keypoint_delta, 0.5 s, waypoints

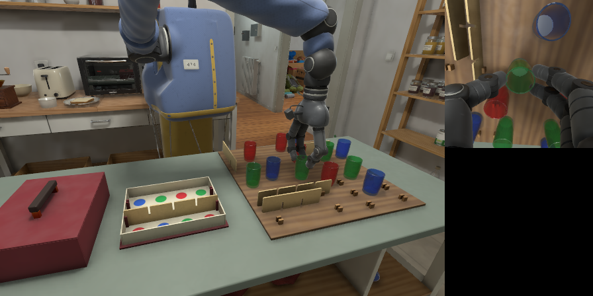R 247 316 620, 0 100 -1, -29 1 96, 34, tips 0 -29 176, 15 28 178, -15 27 178. Base. Camera 404, 0 42 91, 100 -1 0

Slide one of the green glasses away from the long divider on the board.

R497505510496501515505500487t500509498i500492498m500494499 B500500500
